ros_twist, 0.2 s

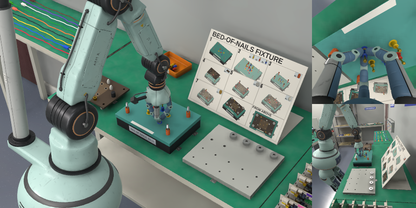R 329 -31 885, 1 1 -100, 84 54 1, 7, tips 0 -10 146, 11 6 146, -11 6 146. Base. Camera -673 -949 2081, 56 52 -64, 65 -76 -5

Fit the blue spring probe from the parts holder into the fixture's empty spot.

twist: {linear: {x: 0.000, y: -0.001, z: -0.006}, angular: {x: 0.00, y: 0.00, z: 0.00}}
gripper: {position: 0.000}
thumb: {thumb_x: 0.000, thumb_y: 0.000, thumb_z: 0.000}
index: {index_x: 0.000, index_y: 0.000, index_z: 0.000}
middle: {middle_x: 0.000, middle_y: 0.000, middle_z: 0.000}
cmd_vel: {linear: {x: 0.000, y: 0.000}, angular: {z: 0.00}}
